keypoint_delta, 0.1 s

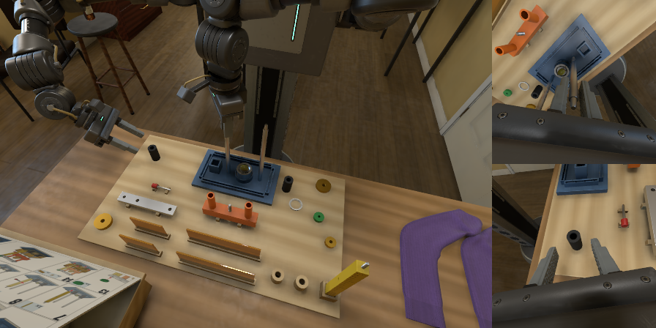R -310 557 501, 74 67 -1, -1 -1 -100, 53. L -37 436 440, 0 100 0, -32 0 95, 18. Base. Camera 1442, 2 80 61, 100 -2 0

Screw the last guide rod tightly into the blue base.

R500500499500500501500500501 L500500498495501499505501503 B500500500
